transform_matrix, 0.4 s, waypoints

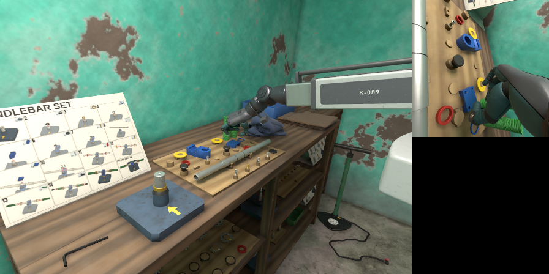R 705 118 63, 30 -21 -93, 59 81 1, 23, tips 16 19 106, 16 77 105, 6 36 87, -9 32 78, -18 32 70. Base. Camera -53 769 433, 78 -51 -36, -55 -84 2
matrix: -0.749 0.590 0.302 0.705 0.551 0.807 -0.211 0.118 -0.369 0.008 -0.930 0.063; gripper: 0.023; thumb: 0.016 0.019 0.106; index: 0.016 0.077 0.105; middle: 0.006 0.036 0.087; ring: -0.009 0.032 0.078; little: -0.018 0.032 0.070
base: 0.000 0.000 0.000

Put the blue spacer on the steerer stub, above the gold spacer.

matrix: -0.736 0.576 0.357 0.744 0.520 0.818 -0.247 0.047 -0.434 0.004 -0.901 0.042; ring: -0.009 0.031 0.078; little: -0.018 0.033 0.070
